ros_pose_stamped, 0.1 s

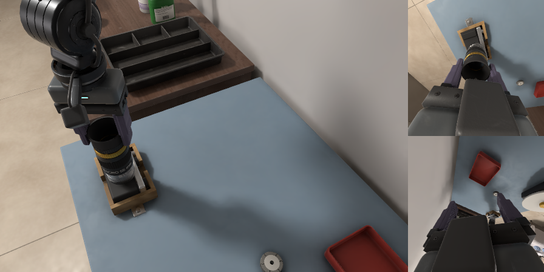R 530 -172 217, 7 53 -85, -78 -50 -37, 94. L 215 268 157, 0 0 -100, 88 -48 0, 58. Base. Camera 212 -117 552, 28 59 -76, 89 -45 -1
right_pose: {position: {x: 0.5295, y: -0.1715, z: 0.2174}, orientation: {x: -0.860, y: 0.428, z: 0.091, w: 0.261}}
right_gripper: {position: 0.0940}
left_pose: {position: {x: 0.2151, y: 0.2679, z: 0.1572}, orientation: {x: 0.861, y: 0.509, z: 0.000, w: 0.001}}
left_gripper: {position: 0.0580}
base: {forward: 0.0000, left: 0.0000, turn_left: 0.000}

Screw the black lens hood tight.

right_pose: {position: {x: 0.5295, y: -0.1716, z: 0.2175}, orientation: {x: -0.860, y: 0.428, z: 0.091, w: 0.261}}
left_pose: {position: {x: 0.2154, y: 0.2680, z: 0.1574}, orientation: {x: 0.871, y: 0.491, z: -0.001, w: 0.001}}
left_gripper: {position: 0.0512}
base: {forward: 0.0000, left: 0.0001, turn_left: 0.000}
